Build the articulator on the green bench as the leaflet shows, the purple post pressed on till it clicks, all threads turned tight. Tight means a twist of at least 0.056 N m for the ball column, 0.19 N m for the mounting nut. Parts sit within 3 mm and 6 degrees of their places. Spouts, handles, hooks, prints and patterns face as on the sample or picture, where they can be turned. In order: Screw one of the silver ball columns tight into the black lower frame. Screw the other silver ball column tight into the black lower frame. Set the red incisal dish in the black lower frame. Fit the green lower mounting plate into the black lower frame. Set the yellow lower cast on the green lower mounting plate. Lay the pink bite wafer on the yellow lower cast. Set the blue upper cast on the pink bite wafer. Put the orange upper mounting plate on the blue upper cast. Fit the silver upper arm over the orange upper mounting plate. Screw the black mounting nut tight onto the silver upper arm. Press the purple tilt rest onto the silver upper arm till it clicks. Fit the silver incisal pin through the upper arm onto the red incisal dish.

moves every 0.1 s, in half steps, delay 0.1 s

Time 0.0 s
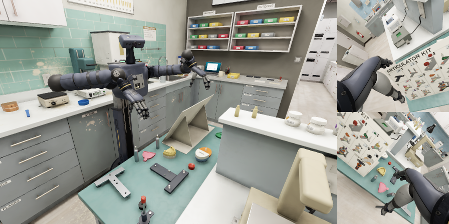C523 R460586443500600500586500449096t515488623i521606624m504606625r487607622l472604602e358547451 L551565508500600500414500551096t515512623i521394624m504394625r487393622l472396602e538547595

hold
R500496500 L500496500
R500488500e500488500 L500488500e500488500
R500476500e500474500 L500476500e500476500
R500466502e500462500 L500466502e500466500
R500458502e500462500 L498458502e500460500
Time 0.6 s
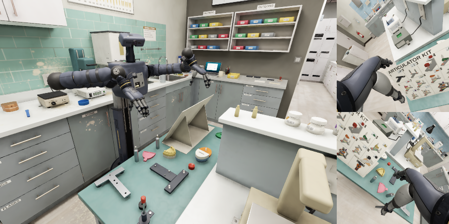C523 R460582443500600500586500449096t515488623i521606624m504606625r487607622l472604602e358545451 L551561507500600500414500551096t515512623i521394624m504394625r487393622l472396602e538545595

R500448500e503466496 L500448500e498454498
R500448500e502464498 L500448500e498452498
R500458500e500462500 L500458500e500460500
R500464500e500462500 L500464500e500462500
R502462500e500462500 L500464500e500462500
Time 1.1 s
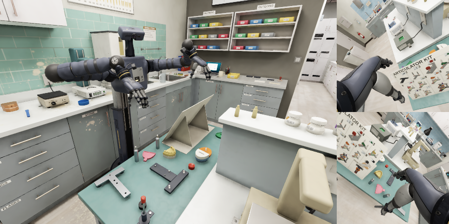C523 R460569443500600500586500449096t515488623i521606624m504606625r487607622l472604602e359535450 L551549508500600500414500551096t515512623i521394624m504394625r487393622l472396602e538533594

R500466502e500464500 L500466502e500466500
R500466502e498464500 L500466502e502468500
R500460500e500460500 L500458500e500460500
R500460500e500460500 L500458500e500458500
R500460500e500460500 L500460500e500460500
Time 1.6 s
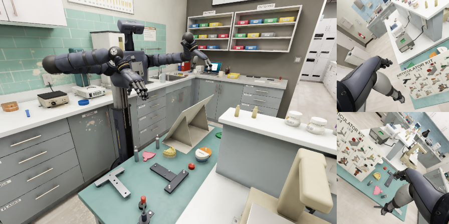C523 R460559443500600500586500449096t515488623i521606624m504606625r487607622l472604602e359524450 L551538508500600500414500551096t515512623i521394624m504394625r487393622l472396602e538523594

R500462500e500460500 L500464500e500462500
R500462500e500460500 L500462500e500462500
R500460500e500460500 L500460502e500460500
R500460502e500460500 L500458502e500460500
R500458502e500460500 L500460500e500460500
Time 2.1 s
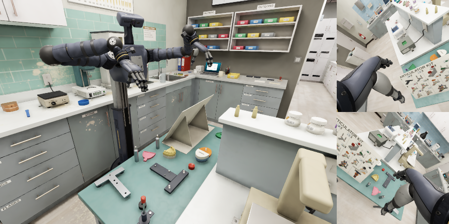C523 R460548443500600500586500449096t515488623i521606624m504606625r487607622l472604602e359514450 L551528508500600500414500551096t515512623i521394624m504394625r487393622l472396602e538512594

R500460500e500460500 L500462500e500460500
R500464500e500458500 L500464500e500462502
R500472500e498456502 L500470500e502466502
R500482500e498466502 L500482500e501478504
hold
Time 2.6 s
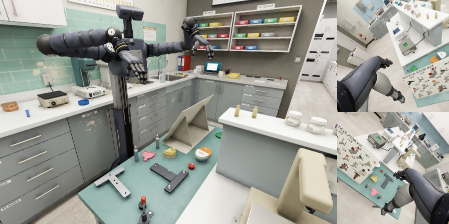C523 R460539443500600500586500449096t515488623i521606624m504606625r487607622l472604602e359502450 L551518507500600500414500551096t515512623i521394624m504394625r487393622l472396602e538502595

hold
hold
L500498500
hold
B500500499
B502500493
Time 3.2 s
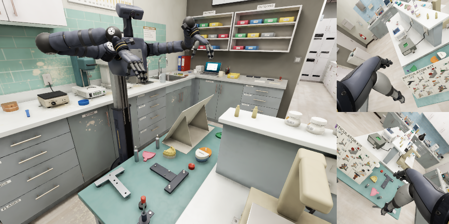C523 R460539443500600500586500449096t515488623i521606624m504606625r487607622l472604602e358500451 L551518508500600500414500551096t515512623i521394624m504394625r487393622l472396602e538501595

B504500483
B507500471
R499500496 L499500494 B510500461
B513499452
B515499444
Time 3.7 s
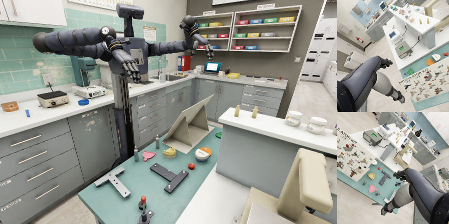C523 R451539439500600500582500442096t515488623i521606624m504606625r487607622l472604602e351500454 L547518496500600500418500558096t515512623i521394624m504394625r487393622l472396602e541501584

R498500500 L498500498 B516499438
B518499432
R498500502 B519499426
B520499422
B520498420
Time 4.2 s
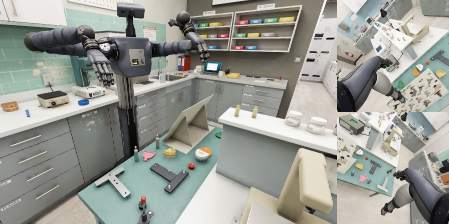C523 R424539428500600500565500424096t515488623i521606624m504606625r487607622l472604602e330500468 L531518461500600500434500575096t515512623i521394624m504394625r487393622l472396602e546501547

B521498420
B520498422
B520498426
B519499429
B517499434
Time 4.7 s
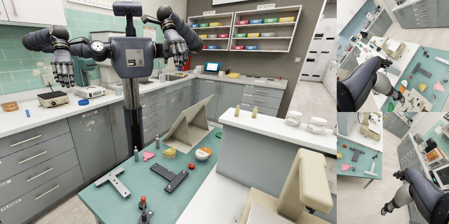C523 R388539425500600500540500408096t515488623i521606624m504606625r487607622l472604602e310499491 L499518424500600500460500592096t515512623i521394624m504394625r487393622l472396602e540501503

B515499440
B514499447
B511499456
R502498500 B509499466
L504498503 B506499477
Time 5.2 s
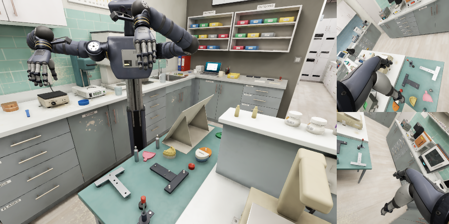C523 R362539430500600500520500402096t515488623i521606624m504606625r487607622l472604602e300499511 L471518405500600500480500598096t515512623i521394624m504394625r487393622l472396602e527500473

L505498503 B503499487
R506498501 L507500504 B503499497
B510500507
B520500518
R502504492 B532500528
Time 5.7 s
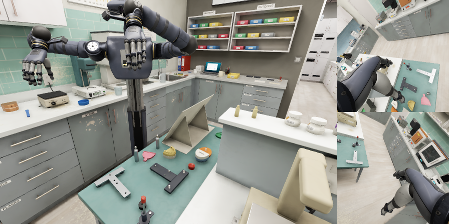C523 R358538430500600500516500401096t515488623i521606624m504606625r487607622l472604602e299501512 L466518402500600500484500599096t515512623i521394624m504394625r487393622l472396602e525501467

R505506485 B542501538
L507508485 B551502546
B557503550
B561503552
L505498503 B563503554
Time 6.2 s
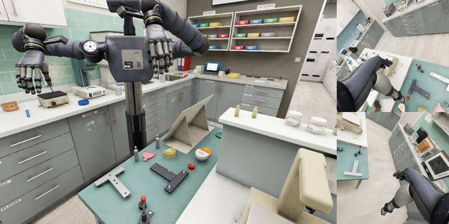C523 R380539397500600500529500404096t515488623i521606624m504606625r487607622l472604602e311501471 L491518383500600500471500596096t515512623i521394624m504394625r487393622l472396602e541501457

B564503554
B562503552
B557503549
B551503543
B543502535
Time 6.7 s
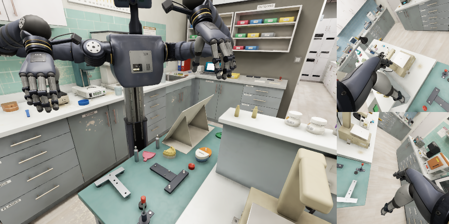C523 R419539357500600501547500412096t515488623i521606624m504606625r487607622l472604602e337501417 L531518365500600500453500588096t515512623i521394624m504394625r487393622l472396602e565501447

B533502526
L492494509 B522501518
R490496508 L489494506 B511501508
hold
hold
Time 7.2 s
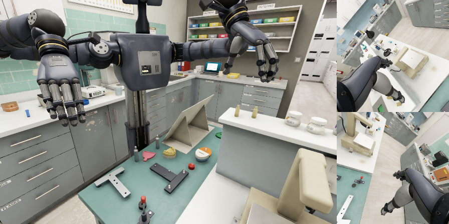C523 R441539341499600501555501416096t515488623i521606624m504606625r487607622l472604602e352501393 L551519359499600500445499584096t515512623i521394624m504394625r487393622l472396602e577501444

hold
hold
hold
hold
hold
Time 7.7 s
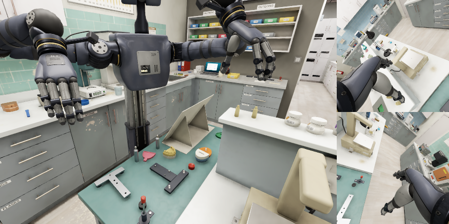C523 R439539342500600500554500416096t515488623i521606624m504606625r487607622l472604602e352500393 L550518360500600500445500584096t515512623i521394624m504394625r487393622l472396602e577501444

hold
B500500500
hold
Li501500500r500513502l500503502
Li502500500m501500500r500540494l502524507
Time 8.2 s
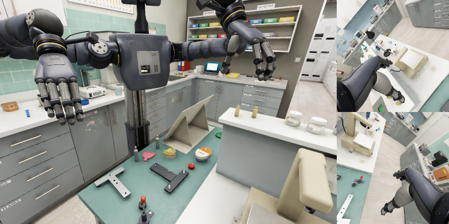C523 R439539342500600500555500416096t515488623i521606624m504606625r487607622l472604602e352500393 L550518360500600500445500584096t515512623i521394624m504394625r487393622l472396602e577501444

Li502500500m502500500r502560468l506556494
Lr503549450l507560465
Lr503522455l504535454
Ll501507468
Ll500499487
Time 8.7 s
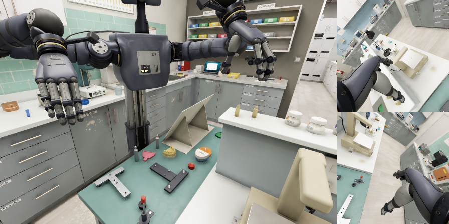C523 R439539342500600500555500416096t515488623i521606624m504606625r487607622l472604602e352500393 L550518360500600500445500584096t515512623i523394624m506394625r490460575l479463574e577501444

Lr500500497l501500495
Ll501500497
Ri501500500r500487501l500497502
Ri502500500m501500500r500460494l502476507
Ri502500500m502500500r502440468l506444494
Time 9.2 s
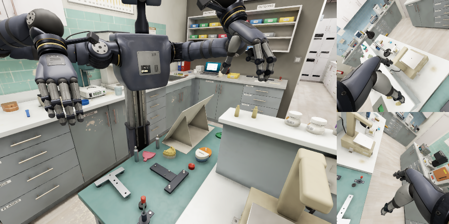C523 R440539342500600500555500416096t515488623i521606624m504606625r487603622l472604603e352500393 L550518360500600500445500584096t515512623i523394624m506394625r490460566l479461560e577501444

Rm502500500r503451451l507440465
Rr503478455l504465454
Rl501493468
Rl500501487
Rt500501501i500497501m500498500r500500497l501501495 Lt500498501i500503501m500502500
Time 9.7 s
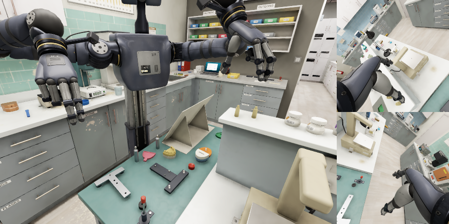C523 R440539342500600500554500416096t515488623i523606624m506606625r490540569l478538565e352500393 L550518360500600500445500584096t515512623i523394624m506394625r490460566l479461560e577501444

R505498503500498500500t500510501i500487501m500490500 L502494509500502500500t500490501i500513501m500510500
R511498506500496500500t500512501i500486501m500488500 L504486521500506500500t500489501i500514501m500512500
R526496512500492500500t500515501i501489500m500488500 L509474547500516500500t500487501i501511500m500512500
R543490519500488500500t500513500i501490500m500488500 L512466572500526500500t500488500i501510500m500512500
R565488532500482500500t500513500i500489500m500488500 L512470590500534500500t500488500i500511500m500512500
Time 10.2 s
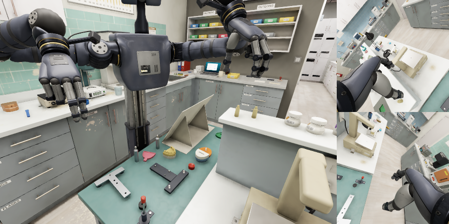C523 R442538343500600500557500418077t515501624i523591626m506594625r490540566l479539560e354506390 L550515364500600500450500587078t515500624i523409626m506406625r490460566l479461560e580500447

R585484542500476500500t500513500i500489500m500488500 L510478600500540500500t500489500i500511500m500512500
R600484549500472502500t500512500i500489500m500488500 L508492608502544500500t500489500i500511500m500512500
R605486554500472502500t500510500i500488500m500488500 L504504611502546502500t500490500i500512500m500512500
R604488558500474500500t500508500i500494500m500493500 L505512611502546502500t500491500i500513500m500512500e540532602
R602490562500474500500t500502500i500495500m500495500e606504451 L509516612502546500500t500490500i500506500m500512500e533528609
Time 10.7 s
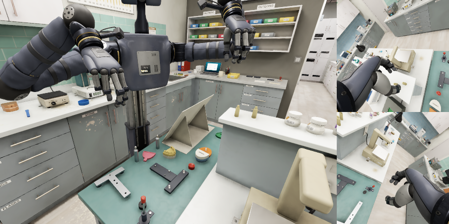C523 R465535354500600500574500432039t515520624i524573626m506574625r490540566l479539560e380531369 L552511391500600499485501599041t515482625i524427626m506426625r490460566l479461560e593505469

R596494567500476500500t500503500m500497500e598490459 L518520610502544500500t500490500i500506500m500505500
R594500569500480498500t500504499i500496499m500497499l500500499e599492467 L527522606502540500500t500500499i500502500
R592504570500482498500t501513497i499493498m500493498r500500498l500500497e593482474 L537530599500536502500t501489497i499509498m500506498r500500499l500500499
R591508574500484500500t500501500i500501500m500499500r499500500l500499500e598482481 L544542593500532502500t500496500i500502500m500503500r499500500l499500500
R586510577500486498500r500500501l500500501e598484490 L544558583502526500500t500489498i499506498m500505498r500500499l500500499
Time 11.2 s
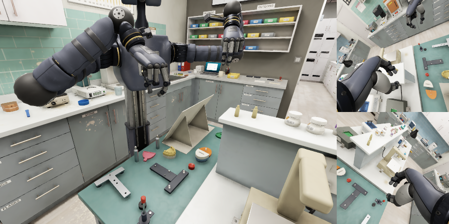C523 R491534371499600500586500449023t515528623i524565625m506567624r490540565l479539559e408530358 L559517420501600499523501597020t516472624i524438625m506436625r490460566l479461559e598513500

R581516582500490498500e593480495 L534574570502522500500t502479492i498510496m500510495r500500497l500500498
R574522585500490500500i500501500e596488501 L524588560502518500500t499502501i500497501m500498501r500500501l501500500
R568528588500486498500t500499500e594502511 L520594551500516500500i501493502
R557538589500476498500t500499500 L515600546500514500500t499512504r500500502
R546544593500464500500 L514600542500512500500
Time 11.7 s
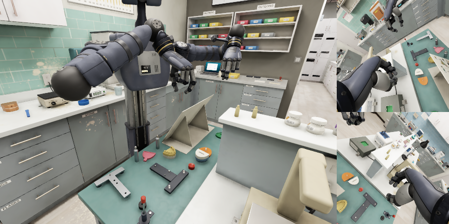C523 R513539394500600500592500460027t515526624i524568625m506568625r490540566l479539560e435526357 L568538438500600500542500591009t515464623i523440625m506440625r490460566l479461559e590513534

R528554594502448500500 L509594535500510500500
R508560589502434498500 L508582528500508500500
R488562577500426498500e490564518 L504562519500506500500
R472560566500424498500 L502538511500504500500
R462558555502422498500 L501522506
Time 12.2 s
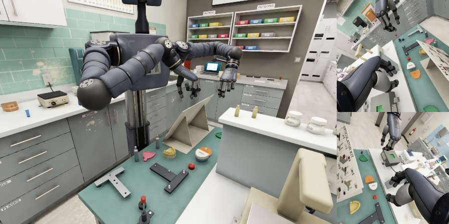C523 R519554418499600499600501510027t515526624i524568625m506568625r490540566l479539560e444537362 L571561447500600500550500587016t515468624i523438625m506437625r490460566l479461559e584505545

R455556548502422500500 L499514504
R452554543502422500500 L499508504
R449554538500424500500
R448556536500424500500
R448558534502422500500 L500500500
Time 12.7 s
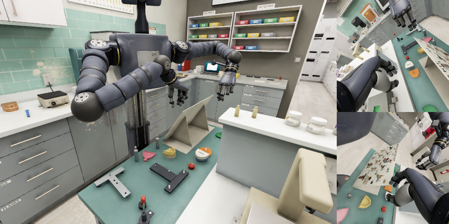C523 R508569431500600499568500573028t515526624i524568625m506568625r490540566l479539560e436547364 L571565448500600500551500586016t515468624i523438625m506437625r490460566l479461559e583504546

R448562534502422500500
R448566532500422500500
R449574530500424500500
R452582527500424500500 L500500500
R457586522500428500500
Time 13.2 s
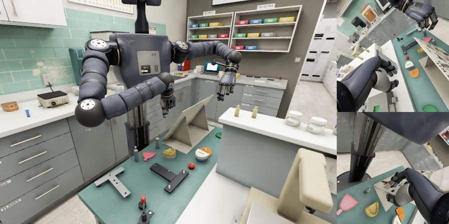C523 R494587441500600500503500600028t515526624i524568625m506568625r490540566l479539560e437553368 L571565448500600500551500586016t515468624i523438625m506437625r490460566l479461559e583504546

R465588513500438500500
R474580505500454500500
R484566499500470498500
R493548496500484498500
R496536497500494500500
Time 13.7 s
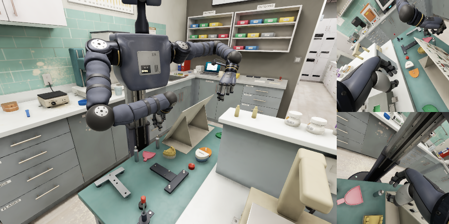C523 R485608444500600500454500589028t515526624i524568625m506568625r490540566l479539560e440560373 L571565448500600500551500586016t515468624i523438625m506437625r490460566l479461559e583504546

R498522498500498500500
R500508500
hold
R500500500
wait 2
R498516498
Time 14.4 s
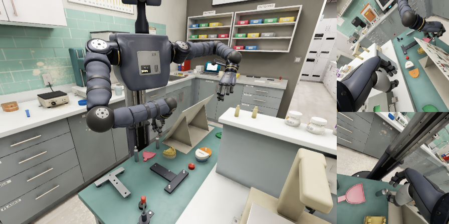C523 R485614443500600500451500587028t515526624i524568625m506568625r490540566l479539560e440562375 L571565448500600500551500586016t515468624i523438625m506437625r490460566l479461559e583504546

R495532497
R494542499
R498544500
R500540500
R500532500
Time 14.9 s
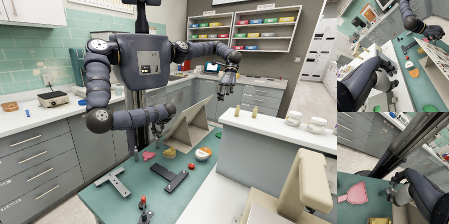C523 R484622443500600500451500587028t515526624i524568625m506568625r490540566l479539560e438564376 L571565448500600500551500586016t515468624i523438625m506437625r490460566l479461559e583504546

R500518500
hold
hold
Rt500504500i500496500m500496500
Ri500495500
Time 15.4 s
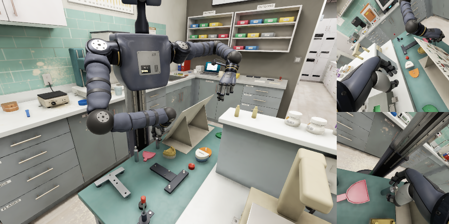C523 R484627443500600500451500587027t515526624i524568625m506568625r490540566l479539560e438566378 L571565448500600500551500586016t515468624i523438625m506437625r490460566l479461559e583504546

Rt500504500i500495500m500495500
Rt500504500i500495500m500495500
Rt500504500i500495500m500495500
Rt500502500i500499500m500500499
Rt501508498i499498499m500499499r500500498l500500498
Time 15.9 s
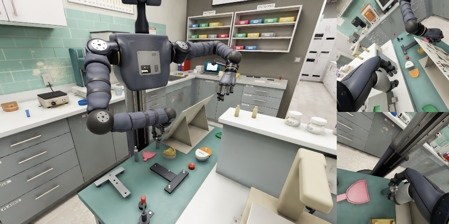C523 R484626443500600500451500587017t515529625i524561626m506561625r490540566l479539560e438566378 L571565448500600500551500586016t515468624i523438625m506437625r490460566l479461559e583504546

Rt501513496i499496498m500496498r500500497
Rt501513496i499494498m500495498l501500497
Rt501513496i499491498m500493498r500500497
Rr500500497l501501497
Rt501510497i499492498m500495498r500500497
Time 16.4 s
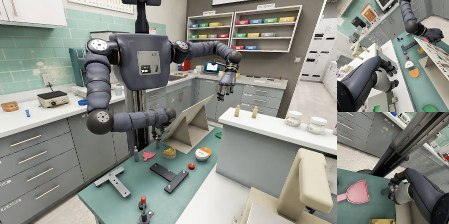C523 R484626443500600500451500587014t515532624i524562626m506560625r490540562l479539556e438566378 L571565448500600500551500586016t515468624i523438625m506437625r490460566l479461559e583504546

Rt501508498i499494498m500496499r500500497l500500498
R500498500t501509498r500500497l500500498
R500484500l500500498
R500468498r499501498l500501498
R502448492
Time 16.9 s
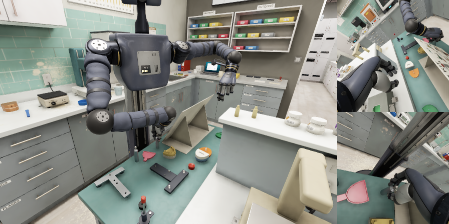C523 R484624443500600500451500587014t515531624i524561626m506560625r491540558l479540553e438565377 L571565448500600500551500586016t515468624i523438625m506437625r490460566l479461559e583504546

R506434483t502510497m500497498r500501499l500501499
R514430460t502512497i498493498m500496498r500501499l500501499
R521436437t502513496
R529454418t502514496i498492497m500495498r500501499
R534472407t502513496r500501499
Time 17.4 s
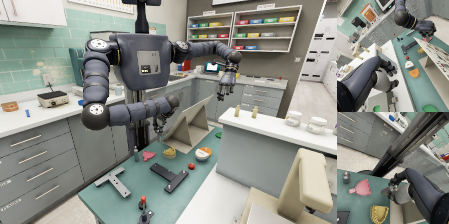C523 R488608432500600500451500587014t515532624i524562626m506560625r490541557l478542551e438558371 L571565448500600500551500586016t515468624i523438625m506437625r490460566l479461559e583504546

R536486405r500502499
R540494406
R548498408e520472490
R555500413e534474495
R565506422e550480504
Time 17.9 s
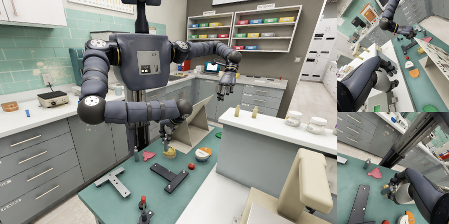C523 R499605407500600501451499587014t515532624i524562625m506560625r490543556l478542551e439549366 L571565448500600500551500586016t515468624i523438625m506437625r490460566l479461559e583504546

R573512433
R572520448
R563530460
R542538474
R523542486
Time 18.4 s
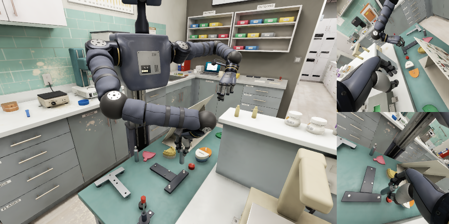C523 R517610391500600501451499587014t515532624i524562625m506560625r490543556l478542551e455547371 L571565448500600500551500586016t515468624i523438625m506437625r490460566l479461559e583504546

R509538496
R502528500
R500514502
hold
R500502500
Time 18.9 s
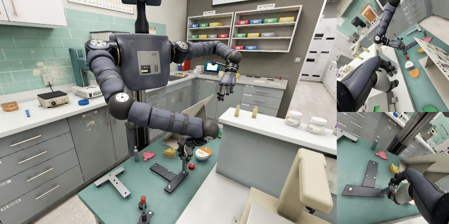C523 R519618390500600500451500587014t515532624i524562625m506560625r490543556l478542551e460549375 L571565448500600500551500586016t515468624i523438625m506437625r490460566l479461559e583504546

hold
hold
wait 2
R498502500502500502500
R498506502503500505500
R500510502
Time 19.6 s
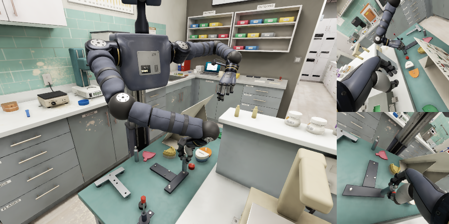C523 R518619390499600501451499587014t515532624i524562625m506560625r490543556l478542551e460550375 L571565448500600500551500586016t515468624i523438625m506437625r490460566l479461559e583504546

R500512500
R500514500
R498512500
R498506500
hold
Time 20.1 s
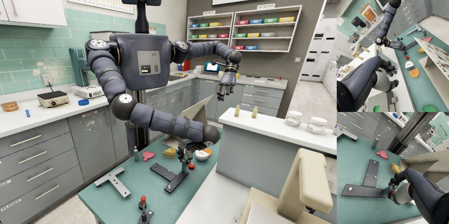C523 R519622391498600502451498587014t515532624i524562625m506560625r490543556l478542551e462551377 L571565448500600500551500586016t515468624i523438625m506437625r490460566l479461559e583504546

R498500500
hold
R498500500500504500500
R498500500500528500500t503513496
R498498498500556500500e452510476
R498498498500582500500
R496496497500600498500
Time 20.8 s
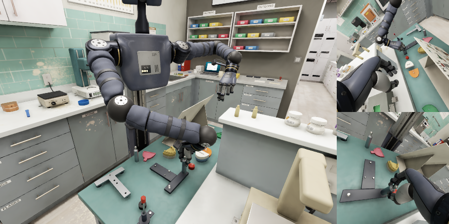C523 R519622390498600502470498595014t515532624i524562625m506560625r490543556l478542551e457552375 L571565448500600500551500586016t515468624i523438625m506437625r490460566l479461559e583504546

R496496499500610498500e385522472
R498496502500612498500
R499494504502606498500
R499494506502600498500
R501494504500594498500e429516508
